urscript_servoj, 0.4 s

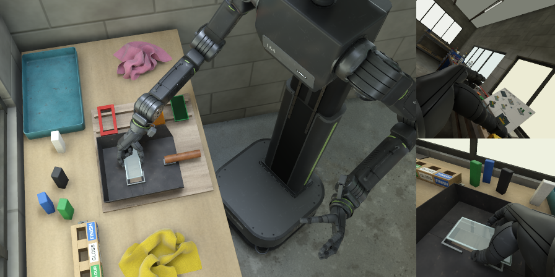R joints 9 20 -17 84 16 -45 54, 548 -201 46, 17 46 -87, 89 -45 -7, 30, tips 12 10 104, 13 69 105, 5 37 54, -9 35 48, -18 35 44. L joints -46 20 13 118 55 28 48, 354 364 242, 94 -35 1, -33 -91 -26, 81, tips 13 10 103, 18 -89 104, 3 -89 105, -11 -90 102, -24 -88 86. Torso joints 885. Base. Camera 811 451 1344, -34 -37 -86, -77 64 2
servoj([0.1519, 0.3457, -0.2910, 1.4709, 0.2856, -0.7886, 0.9350]) # right
rq_move(159) # right
set_thumb([0.012, 0.010, 0.104]) # right
set_index([0.013, 0.069, 0.105]) # right
set_middle([0.005, 0.037, 0.054]) # right
set_ring([-0.009, 0.035, 0.048]) # right
set_little([-0.018, 0.035, 0.044]) # right
servoj([-0.8042, 0.3420, 0.2288, 2.0675, 0.9520, 0.4925, 0.8365]) # left
rq_move(0) # left
set_thumb([0.013, 0.010, 0.103]) # left
set_index([0.018, -0.089, 0.104]) # left
set_middle([0.003, -0.089, 0.105]) # left
set_ring([-0.011, -0.090, 0.102]) # left
set_little([-0.024, -0.088, 0.086]) # left
set_torso([0.885])
set_base([0.000, 0.000, 0.0000])

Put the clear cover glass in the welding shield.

servoj([0.1548, 0.3334, -0.2936, 1.4382, 0.2765, -0.7650, 0.9347]) # right
rq_move(205) # right
set_thumb([0.013, 0.017, 0.104]) # right
set_index([0.013, 0.063, 0.105]) # right
servoj([-0.8044, 0.3431, 0.2284, 2.0667, 0.9516, 0.4939, 0.8378]) # left
